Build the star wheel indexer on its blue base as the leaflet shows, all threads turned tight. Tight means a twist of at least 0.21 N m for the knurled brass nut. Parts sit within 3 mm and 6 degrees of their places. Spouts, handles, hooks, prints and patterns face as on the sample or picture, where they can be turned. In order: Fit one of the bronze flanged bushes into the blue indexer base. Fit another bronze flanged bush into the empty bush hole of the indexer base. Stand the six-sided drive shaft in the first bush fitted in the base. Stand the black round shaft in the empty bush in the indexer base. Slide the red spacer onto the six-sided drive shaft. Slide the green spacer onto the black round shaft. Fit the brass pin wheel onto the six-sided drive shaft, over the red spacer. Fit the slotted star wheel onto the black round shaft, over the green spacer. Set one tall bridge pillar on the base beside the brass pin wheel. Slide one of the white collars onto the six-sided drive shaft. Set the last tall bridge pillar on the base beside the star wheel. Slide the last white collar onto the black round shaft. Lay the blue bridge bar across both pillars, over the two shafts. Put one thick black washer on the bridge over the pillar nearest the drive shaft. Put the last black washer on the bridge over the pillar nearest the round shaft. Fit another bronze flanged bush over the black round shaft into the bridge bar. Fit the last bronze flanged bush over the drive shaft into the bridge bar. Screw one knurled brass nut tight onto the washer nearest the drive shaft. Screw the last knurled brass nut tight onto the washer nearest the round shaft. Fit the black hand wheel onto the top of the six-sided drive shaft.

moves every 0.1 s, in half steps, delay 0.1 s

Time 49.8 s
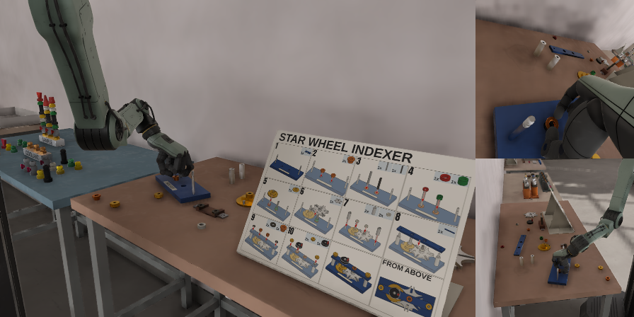C516 R445604559500600500596500472009t523536629i525574631m508555576r487552567e414545477

R499494502
Rt501511496i501489495
Ri500493498
R502500501t500503501i500496500
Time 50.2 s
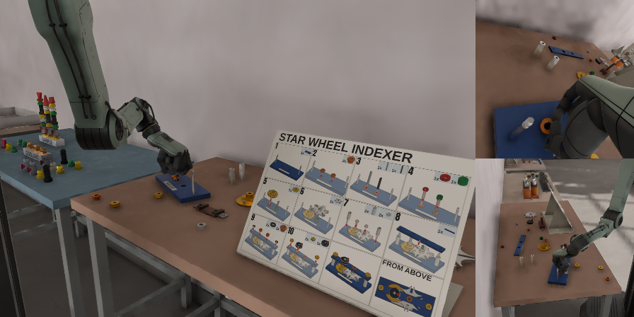C516 R445603559500600500596500472000t523547624i526563626m508555576r487552567e414544477

Rt499493504i499505504m500499503r500499503
Rt499497504i499501504m500498514r500497513
Rt500501503i500499503r500497512
Rt500505501
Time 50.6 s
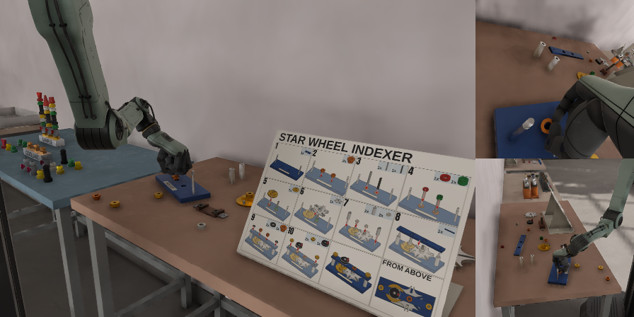C516 R445602559500600500596500472000t522543628i525564630m508552585r487549576e414544478

Rt500505500
R500500500t500501499i500499500
Rt501505497i501495497m500500497r500500498
Rt501509495i501491495m500499496r500500496
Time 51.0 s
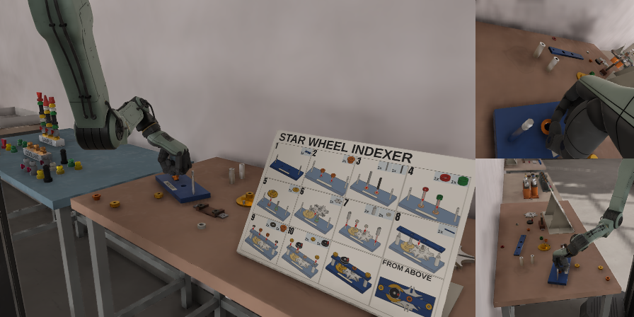C516 R445602559500600500596500472000t522547629i525563631m508552590r487549580e414544478

Rt502511494i502490494
R500500500m500500496r500500496
Rt502509495i502492495m500500497
R501500503498498499500t501501498i501501498m499500500r500500501
